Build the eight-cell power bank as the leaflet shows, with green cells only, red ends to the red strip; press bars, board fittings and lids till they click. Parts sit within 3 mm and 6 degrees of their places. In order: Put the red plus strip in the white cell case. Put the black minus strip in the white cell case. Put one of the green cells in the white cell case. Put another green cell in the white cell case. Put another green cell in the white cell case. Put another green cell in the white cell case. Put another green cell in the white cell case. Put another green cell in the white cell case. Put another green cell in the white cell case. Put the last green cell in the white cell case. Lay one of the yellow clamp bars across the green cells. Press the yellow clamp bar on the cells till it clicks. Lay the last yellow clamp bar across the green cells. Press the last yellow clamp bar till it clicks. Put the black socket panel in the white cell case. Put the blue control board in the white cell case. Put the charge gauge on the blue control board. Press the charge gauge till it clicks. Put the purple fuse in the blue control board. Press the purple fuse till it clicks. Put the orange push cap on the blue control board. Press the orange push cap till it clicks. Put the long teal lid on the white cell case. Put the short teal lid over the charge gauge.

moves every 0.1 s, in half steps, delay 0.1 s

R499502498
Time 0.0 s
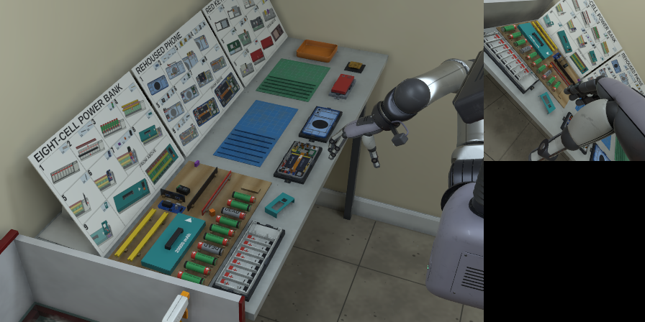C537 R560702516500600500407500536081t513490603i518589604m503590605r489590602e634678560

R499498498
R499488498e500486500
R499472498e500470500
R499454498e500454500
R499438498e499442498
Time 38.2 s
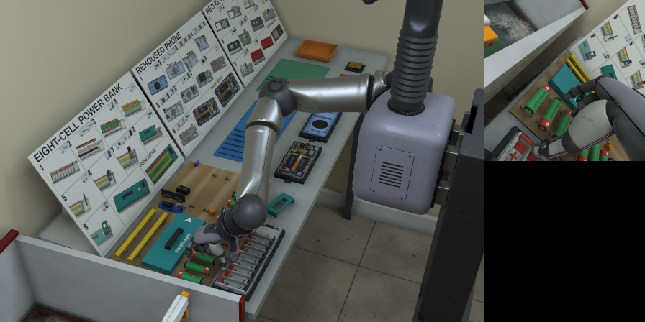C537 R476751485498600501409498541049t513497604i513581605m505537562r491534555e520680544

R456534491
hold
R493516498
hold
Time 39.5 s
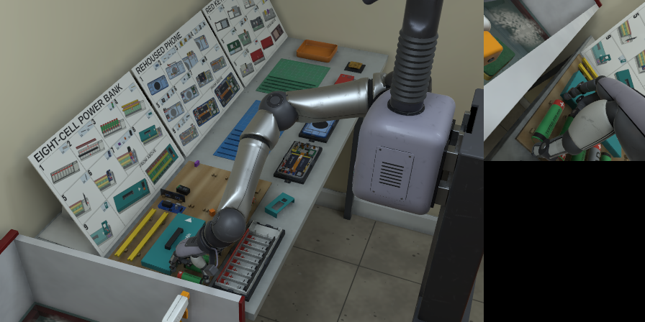C537 R468759484500600500408500540050t513497604i513581605m505537562r491534555e519685538

hold
R500502500t500506500i500494500
Rt500507500
Ri500494500
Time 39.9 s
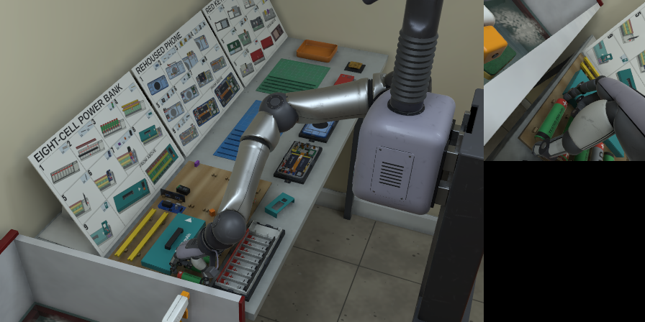C537 R468760484500600500408500540045t513500604i513578605m505537562r491534555e520686538

Ri500498500
Rt500509501i500491501
Rt500517500i500482500m500500497r500500498
R500500500t501524498i502476498
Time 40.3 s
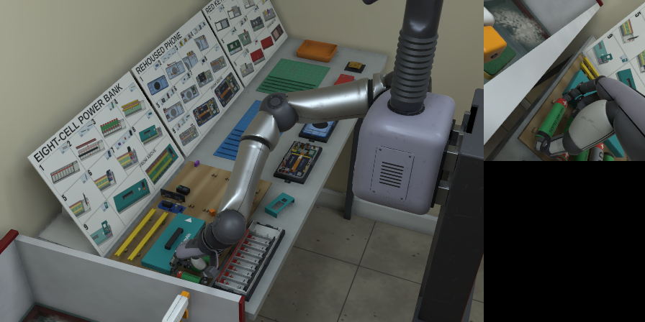C537 R468760484500600500408500540041t513503604i513576605m505537562r491534555e520686538

R500490500t501523498i502477498r500500497
R504478499t501523498i502477498m500500497
R519460495r500500498
R540450493m500500497r500500498e499476521
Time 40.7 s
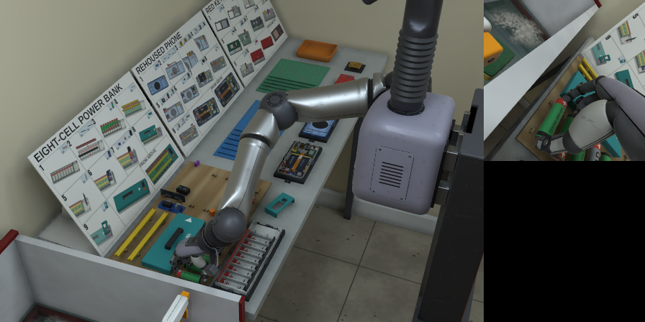C537 R469758484500600500408500540039t513504605i513574605m505537558r491534552e519685538

R574458484
R600472479m500500498r500500498
R609488478
R600500479m500500498r500501498
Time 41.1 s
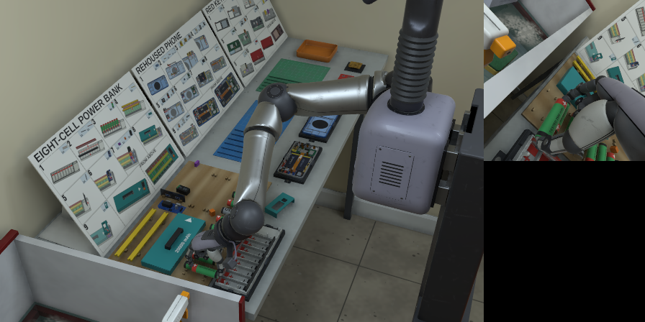C537 R480751481500600500408500540039t512504605i513574605m505537556r492534550e519681541

R576510485
R554516489
R531514494m500501498r500501499
hold
